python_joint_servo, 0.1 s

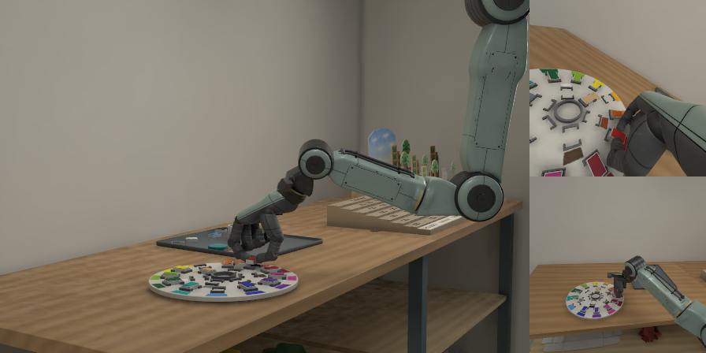R joints -37 1 109 -15 -75 36, 502 278 23, 0 13 -99, 100 4 0, 5, tips 22 39 128, 24 72 131, 8 54 75, -13 51 67. Torso joints 681. Base. Camera -444 1566 364, 58 -81 -10, -82 -58 0
arm.servo_j([-0.641, 0.009, 1.906, -0.268, -1.312, 0.628])
arm.gripper.move(0.005)
arm.move_thumb(0.022, 0.039, 0.128)
arm.move_index(0.024, 0.072, 0.131)
arm.move_middle(0.008, 0.054, 0.075)
arm.move_ring(-0.013, 0.051, 0.067)
torso.move(0.681)
base.move(0.000, 0.000, 0.000)

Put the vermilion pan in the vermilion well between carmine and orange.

arm.servo_j([-0.637, 0.009, 1.908, -0.261, -1.313, 0.626])
arm.gripper.move(0.000)
arm.move_thumb(0.023, 0.044, 0.126)
arm.move_index(0.025, 0.066, 0.128)
arm.move_middle(0.008, 0.053, 0.076)
